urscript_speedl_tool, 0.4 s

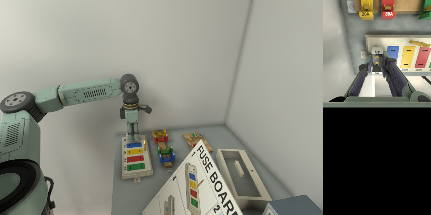R -120 478 638, 0 100 1, 19 1 -98, 23. Base. Camera 524, 1 46 89, 100 -2 0

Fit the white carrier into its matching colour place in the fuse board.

speedl(in_tool([0.000, 0.001, -0.002, 0.00, 0.00, 0.00]), a=5)
rq_move(255)
set_base([0.000, 0.000, 0.000])
